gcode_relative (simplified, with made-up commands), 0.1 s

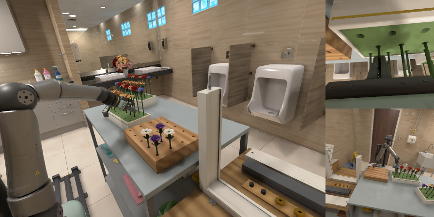R 539 315 234, 75 4 -66, -6 100 -1, 5. Base. Camera 195 -524 566, 52 78 -35, 81 -58 -10

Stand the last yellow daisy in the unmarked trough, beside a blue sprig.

G91 G1 X0.0 Y-0.2 Z-1.8 A0.0 B0.0 C0.0 S0.0
